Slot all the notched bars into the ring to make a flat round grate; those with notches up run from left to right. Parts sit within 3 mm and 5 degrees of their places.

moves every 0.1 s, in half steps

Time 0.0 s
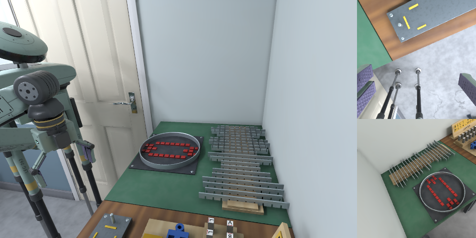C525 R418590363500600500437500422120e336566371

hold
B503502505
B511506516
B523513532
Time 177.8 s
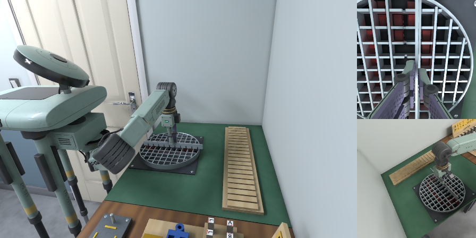C525 R486623455501600499475499403004e448585375

R468506544e532512514
R482514524e527520505
R494510510
hold
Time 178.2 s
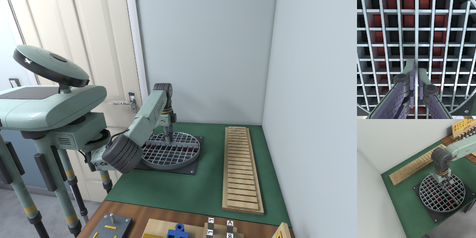C525 R482625460500600500475500403004e453587377

hold
R500498500
R500500500
R500506500
R500514500
R500518500
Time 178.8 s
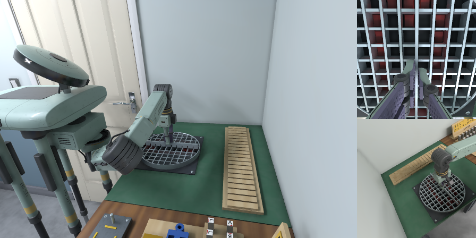C525 R482627460500600500475500403004e454588377

R500520500
R500520500
R500516500
R500512500
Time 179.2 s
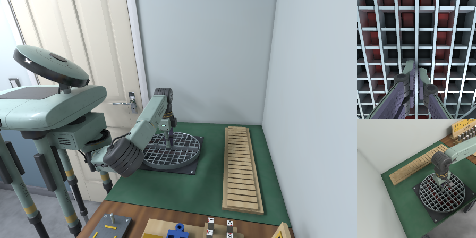C525 R482631460500600500475500403003e454589376

R500510500502498501510
R500504500502498501506
R500502500500500500500
hold
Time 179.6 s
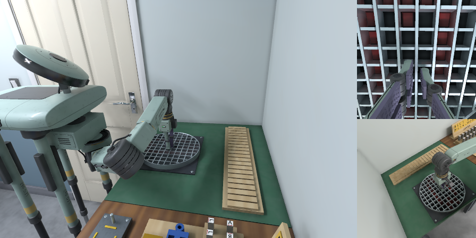C525 R482632460500600501476501403011e454590376

hold
hold
R500480500
R500456497500500500528
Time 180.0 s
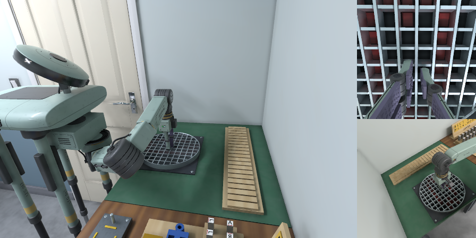C525 R482631460500600500476500403012e454590376

R505436478
R510432454
R514450428
R516470406e457522458
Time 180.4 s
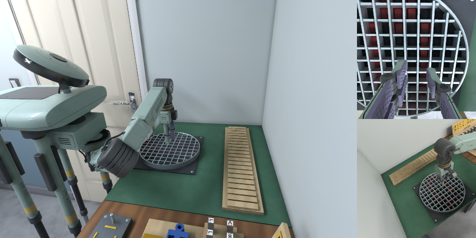C525 R484619453500600501476501403031e450589373

R519484396e439516454
R521490395e431504460
R521494395e426496467
R519494396e434498473
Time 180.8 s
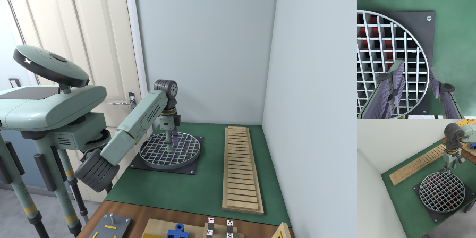C525 R488615429500600501476501403039e436591365

R521494395e431492479
R521494395e441490487
R520494399e461502488
R519494403e467498493
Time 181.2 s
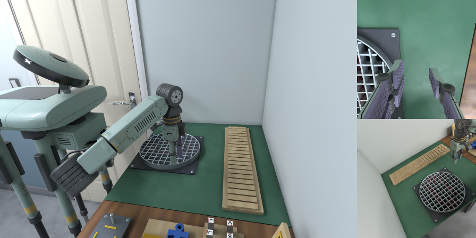C525 R492613406500600501476501403039e423591361

R517494415e467486499
R512494429e477490499
R511496449
R508500465
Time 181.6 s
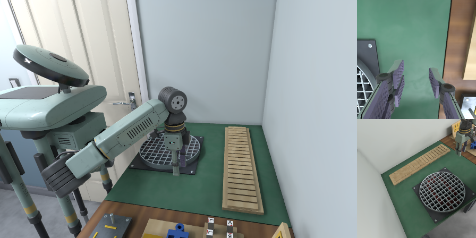C525 R494612391500600501476501403039e418590360

R504500483
hold
hold
hold
